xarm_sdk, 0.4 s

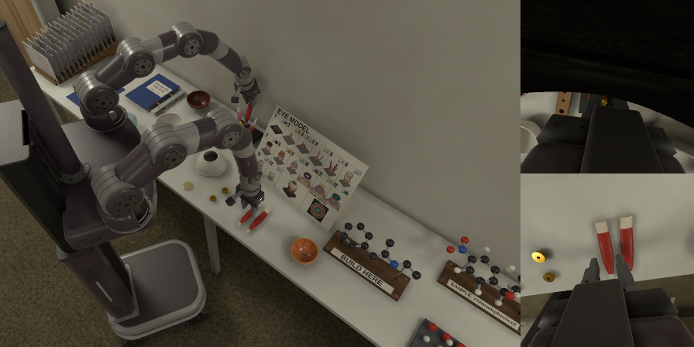R 449 -108 52, 1 0 -100, 50 -87 0, 32. L 614 319 161, 24 15 -96, 50 -87 -1, 21. Base. Camera 162 -811 1275, 25 55 -80, 93 -37 4
right.set_servo_cartesian([449.3, -107.5, 51.8, 180.0, -0.4, 30.0])
right.set_gripper_position(293)
left.set_servo_cartesian([614.4, 319.4, 161.1, -179.6, -16.5, 29.6])
left.set_gripper_position(192)
base.move(0.0, 0.0, 0.0)

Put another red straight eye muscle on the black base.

right.set_servo_cartesian([449.9, -107.0, 27.6, 180.0, -0.4, 30.0])
left.set_servo_cartesian([611.6, 316.0, 149.3, -179.7, -16.4, 30.3])
left.set_gripper_position(121)
base.move(0.0, -0.1, 0.0)
